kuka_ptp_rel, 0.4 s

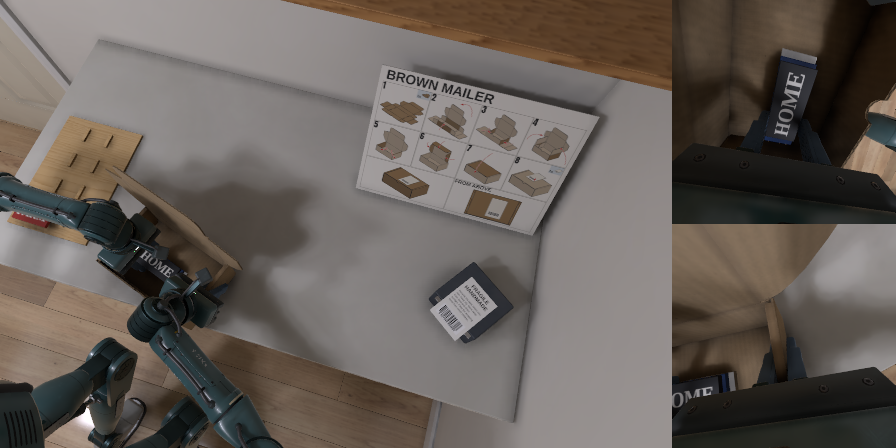R joints 76 38 -81 119 46 -88 78, 491 -113 828, 57 1 -83, 0 -100 0, 9. L joints 90 23 -89 96 90 -92 -17, 452 52 834, 0 0 -100, -100 -1 0, 41. Torso joints 261. Base. Camera 449 -443 1792, 29 20 -93, 57 -82 0

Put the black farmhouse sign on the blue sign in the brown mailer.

R: GRIP(7.2)
L: PTP_REL {A1 -0.20, A2 -0.03, A3 0.22, A4 0.11, A5 -0.27, A6 -0.15, A7 0.11}
L: GRIP(56.0)
